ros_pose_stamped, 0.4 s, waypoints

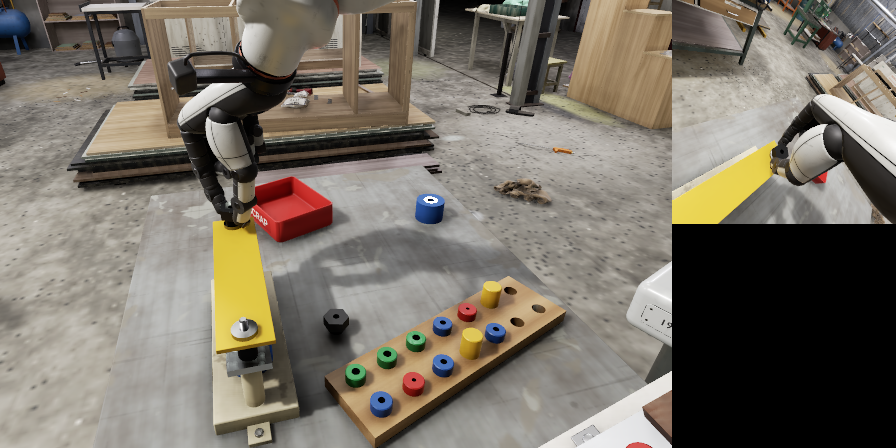R 643 -449 999, -1 0 -100, 20 -98 0, 12, tips 22 39 176, 22 84 178, 9 62 96, -14 58 85, -30 58 77. Base. Camera 815 68 1284, -48 -71 -52, -83 56 -1
pose: {position: {x: 0.6427, y: -0.4488, z: 0.9986}, orientation: {x: -0.995, y: -0.103, z: 0.007, w: 0.001}}
gripper: {position: 0.0122}
thumb: {thumb_x: 0.0222, thumb_y: 0.0395, thumb_z: 0.1763}
index: {index_x: 0.0223, index_y: 0.0838, index_z: 0.1780}
middle: {middle_x: 0.0092, middle_y: 0.0622, middle_z: 0.0959}
ring: {ring_x: -0.0138, ring_y: 0.0579, ring_z: 0.0854}
little: {little_x: -0.0299, little_y: 0.0575, little_z: 0.0770}
base: {forward: 0.0000, left: 0.0000, turn_left: 0.000}

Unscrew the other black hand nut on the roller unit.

pose: {position: {x: 0.6428, y: -0.4484, z: 0.9985}, orientation: {x: -0.939, y: -0.343, z: 0.002, w: -0.002}}
gripper: {position: 0.0000}
thumb: {thumb_x: 0.0236, thumb_y: 0.0619, thumb_z: 0.1695}
index: {index_x: 0.0265, index_y: 0.0592, index_z: 0.1689}
middle: {middle_x: 0.0092, middle_y: 0.0623, middle_z: 0.0904}
ring: {ring_x: -0.0147, ring_y: 0.0591, ring_z: 0.0801}
little: {little_x: -0.0303, little_y: 0.0589, little_z: 0.0729}
base: {forward: 0.0000, left: 0.0002, turn_left: 0.000}
